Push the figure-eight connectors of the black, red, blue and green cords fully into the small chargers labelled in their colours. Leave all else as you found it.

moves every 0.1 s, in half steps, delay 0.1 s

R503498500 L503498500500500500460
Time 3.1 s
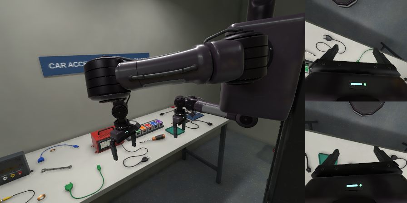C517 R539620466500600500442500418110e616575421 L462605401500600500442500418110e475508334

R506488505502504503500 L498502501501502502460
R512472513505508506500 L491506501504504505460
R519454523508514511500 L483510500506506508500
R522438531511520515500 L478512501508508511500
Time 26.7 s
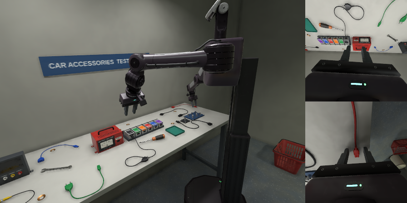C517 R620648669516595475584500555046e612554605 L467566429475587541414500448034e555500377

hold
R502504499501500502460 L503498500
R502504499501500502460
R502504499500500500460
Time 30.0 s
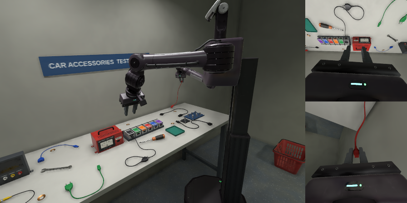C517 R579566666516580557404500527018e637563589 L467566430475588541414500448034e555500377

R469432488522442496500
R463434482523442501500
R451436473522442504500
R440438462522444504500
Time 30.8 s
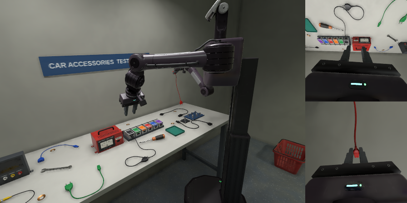C517 R552541649459559570414501449018e616574565 L466566429475588541414500448034e555500377

R419488432506474505500
R419490432506476505500
R419492432504476505500
R420492430504476505500
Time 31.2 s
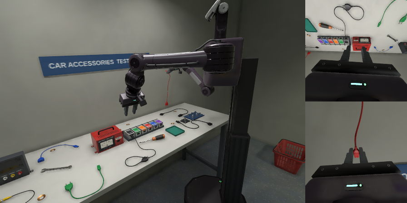C517 R533538633444554563425501434018e619573569 L467566429475587541414500448034e555500377

R421492424504478505500
R427494419502478503500
R437492412501480504500
R449494406501482504500e487478554
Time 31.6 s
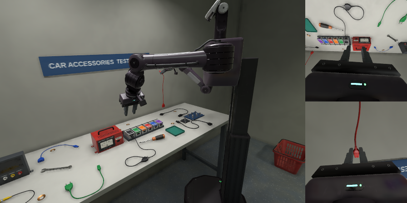C517 R516536615433551555437501423018e620569582 L466566429475588541414500448034e555500377

R462496402501484502500e481476553
R471498398500484500500e473474551
R479500395497486500500e464472546
R487502393496488498500
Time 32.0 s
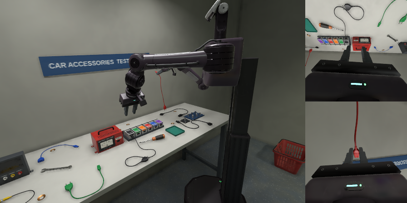C517 R509536592427550547446501416018e615563595 L467566429475588541414500448034e555500377

R490502394498490497500
R492502393498490497500
R493502394498490497500
R492502393497490500500
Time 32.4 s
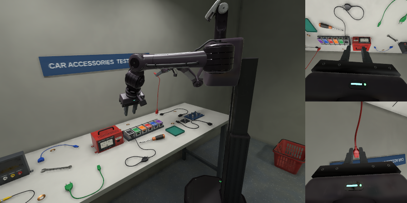C517 R506536568425552541453501412018e601558598 L467566429475588541414500448034e555500377

R490500394497490500500
R491500395498490497500
R493500394498488497500
R492500393499488498500
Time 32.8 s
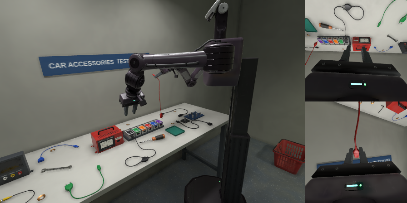C517 R503536544422553534460501408018e584556591 L467566429475588541414500448034e555500377

R492500393499490498500
R493500394498490497500
R491500395498488497500
R491500395499488498500
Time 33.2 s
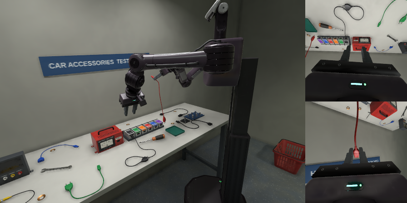C517 R501537520421555527468501405018e569553577 L467566429475588541414500448034e555500377

R493504394499490498500
R493508394498490497500
R491522398496488495500
R492540407498488494500
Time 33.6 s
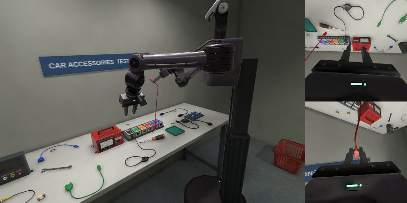C517 R498539496421557521475501403018e560549562 L467566429475588541414500448034e555500377

R494566433496494491500
R495590462495500486500
R500604493494508482500
R505608514492518479500
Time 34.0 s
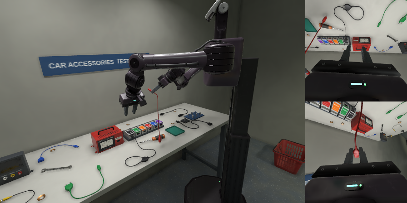C517 R496558486427565520474501403018e561551557 L467566429475588541414500448034e555500377

R510610527491526477500
R511608532490528475500
R511604536490530475500
R514602539488534477500
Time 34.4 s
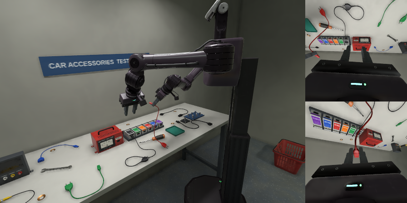C517 R498582492445579528455500411018e568557556 L467566429475588541414500448034e555500377

R514602539485534476500
R514602537484534477500
R514602537483534480500
R513602535482532481500
